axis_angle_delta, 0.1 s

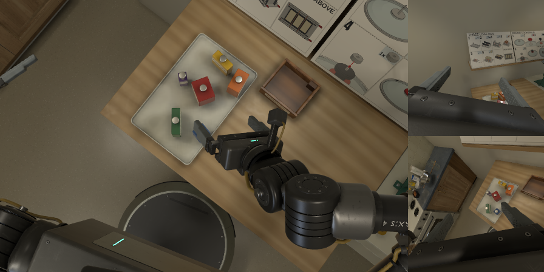R 415 -29 1328, 40 57 -72, 47 -80 -37, 110. L 418 416 1384, 86 -50 -7, -50 -83 -26, 110. Camera 285 -33 2123, 12 5 -99, 37 -93 0

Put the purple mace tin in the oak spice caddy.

right position: 2.0 1.9 -4.8; rotation: -0.13 -0.80 0.59 4.8
left position: 0.1 0.0 0.0; rotation: -0.23 0.78 -0.59 0.1
